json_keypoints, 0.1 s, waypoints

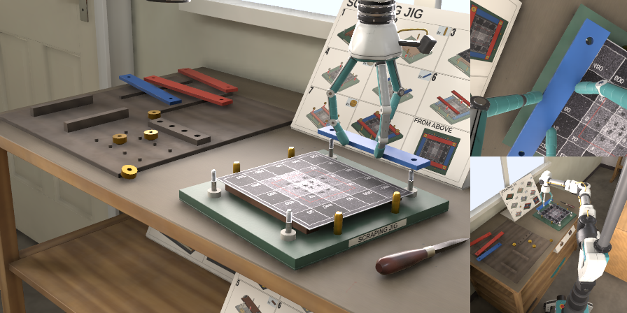R 302 -833 84, 3 -3 -100, -79 61 -4, 57, tips 0 -16 201, 37 24 200, -37 26 199. Base. Camera -891 -947 508, 90 26 -36, 28 -96 0
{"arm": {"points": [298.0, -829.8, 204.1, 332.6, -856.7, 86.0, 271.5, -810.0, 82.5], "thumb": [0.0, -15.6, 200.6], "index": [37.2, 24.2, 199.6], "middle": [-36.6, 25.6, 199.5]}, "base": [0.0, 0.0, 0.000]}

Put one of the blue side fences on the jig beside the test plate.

{"arm": {"points": [299.0, -829.3, 200.2, 325.9, -850.5, 81.1, 277.0, -812.4, 79.4], "thumb": [0.0, -0.1, 195.8], "index": [34.2, 11.5, 198.5], "middle": [-34.9, 13.7, 198.9]}, "base": [0.0, 0.4, 0.000]}
